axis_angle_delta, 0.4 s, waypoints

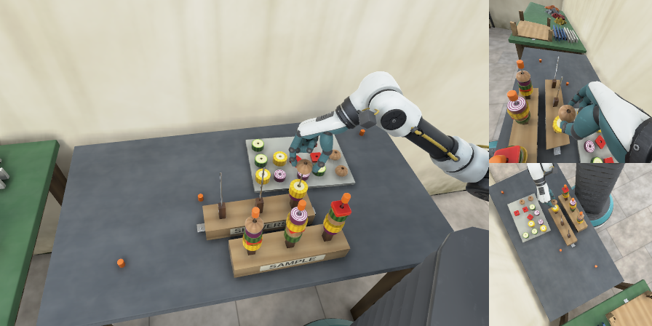R 418 -236 225, -6 34 -94, 99 17 0, 21, tips 15 22 124, 15 70 125, 6 44 65, -10 42 58, -22 41 53. Base. Camera 327 265 791, 29 -58 -76, -87 -48 4

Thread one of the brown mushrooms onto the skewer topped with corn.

position: 0.0 0.0 -5.5; gripper: 0.6; thumb: 0.1 0.5 -0.1; index: 0.1 -0.5 -0.1; middle: 0.0 0.0 0.0; little: 0.0 0.0 0.0
